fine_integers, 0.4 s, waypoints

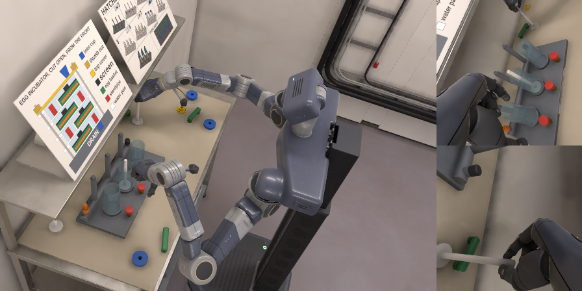R 677 -191 1012, 57 -30 -76, 50 87 4, 0, tips 15 35 124, 16 57 125, 7 44 67, -9 39 60, -20 38 55. L 462 268 1114, 15 9 -98, -67 74 -3, 42, tips 16 -7 124, 15 -86 125, 6 -43 74, -9 -40 66, -21 -39 59. Base. Camera 185 1097 2344, 6 -66 -75, -94 -28 17
67725,-19148,101202,6458,23633,-1872,0,1526,3541,12380,1597,5705,12498,679,4354,6720,-936,3949,6037,-2036,3798,5451,46202,26798,111388,-10677,27672,506,4218,1550,-749,12412,1537,-8603,12530,622,-4330,7408,-947,-3985,6599,-2138,-3894,5921,0,0,0

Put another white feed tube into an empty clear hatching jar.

59478,-10841,110566,3924,23891,655,0,1701,4864,11942,1803,4496,12050,672,4346,6697,-957,3976,6055,-1978,3849,5524,46197,26797,111391,-10676,27670,508,4180,1545,-758,12413,1543,-8539,12530,624,-4330,7419,-947,-3984,6607,-2111,-3904,5886,-1,2,-2
